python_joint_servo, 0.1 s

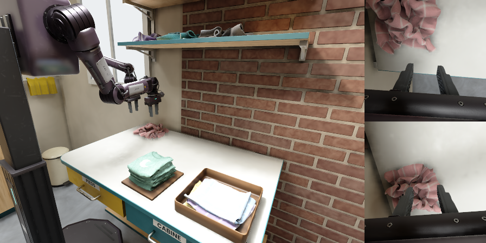R joints 24 -5 -13 70 -4 -91 -72, 580 -100 182, 7 1 -100, -100 1 -7, 42. L joints 75 13 -101 60 -68 -8 46, 563 78 182, 7 0 -100, -100 1 -7, 42. Torso joints 942. Base. Camera -294 -923 530, 78 53 -32, 57 -82 1
right.servo_j([0.427, -0.092, -0.223, 1.228, -0.068, -1.590, -1.253])
right.gripper.move(0.042)
left.servo_j([1.316, 0.230, -1.766, 1.047, -1.183, -0.145, 0.808])
left.gripper.move(0.042)
torso.move(0.942)
base.move(0.000, 0.000, 0.000)

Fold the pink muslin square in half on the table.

right.servo_j([0.427, -0.092, -0.224, 1.225, -0.068, -1.588, -1.253])
left.servo_j([1.315, 0.229, -1.767, 1.044, -1.181, -0.145, 0.806])
